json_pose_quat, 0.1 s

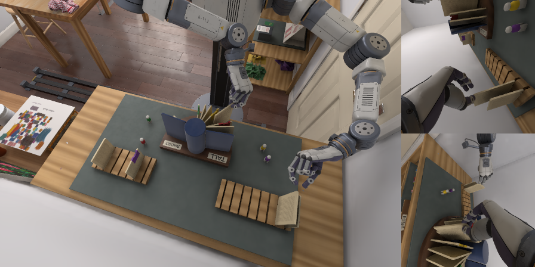R 466 124 1077, 38 -22 -90, 59 81 5, 0, tips 15 38 124, 24 52 126, 7 54 125, -10 43 56, -22 42 51. L 692 385 1058, 86 -10 -50, 8 100 -6, 16, tips 15 -31 124, 24 -62 125, 6 -62 125, -10 -40 66, -21 -39 59. Base. Camera 911 128 1678, -43 -13 -89, -27 96 -1
{"right": {"position": [0.466, 0.124, 1.077], "rotation": [0.219, 0.307, 0.925, -0.046], "gripper": 0.000, "thumb": [0.015, 0.038, 0.124], "index": [0.024, 0.052, 0.126], "middle": [0.007, 0.054, 0.125], "ring": [-0.010, 0.043, 0.056], "little": [-0.022, 0.042, 0.051]}, "left": {"position": [0.692, 0.385, 1.058], "rotation": [0.498, 0.019, 0.866, -0.045], "gripper": 0.016, "thumb": [0.015, -0.031, 0.124], "index": [0.024, -0.062, 0.125], "middle": [0.006, -0.062, 0.125], "ring": [-0.010, -0.040, 0.066], "little": [-0.021, -0.039, 0.059]}, "base": [0.000, 0.000, 0.000]}

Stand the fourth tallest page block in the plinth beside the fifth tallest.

{"right": {"position": [0.468, 0.122, 1.074], "rotation": [0.222, 0.308, 0.924, -0.047], "thumb": [0.019, 0.055, 0.117], "index": [0.022, 0.042, 0.122], "middle": [0.006, 0.046, 0.120], "ring": [-0.010, 0.042, 0.056], "little": [-0.021, 0.041, 0.051]}, "left": {"position": [0.691, 0.386, 1.058]}}
